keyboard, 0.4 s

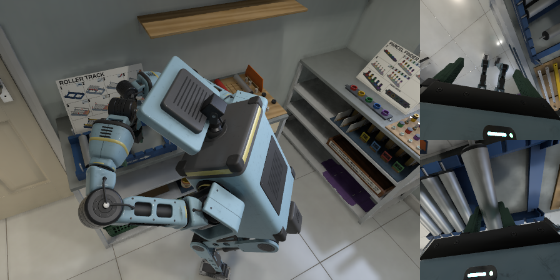R -303 988 944, 1 100 0, 90 0 44, 37. L -231 815 641, 0 100 0, 31 0 95, 110. Base. Camera 1880, 5 75 66, 100 -7 0

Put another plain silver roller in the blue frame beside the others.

R> a31 f10 s25 x10
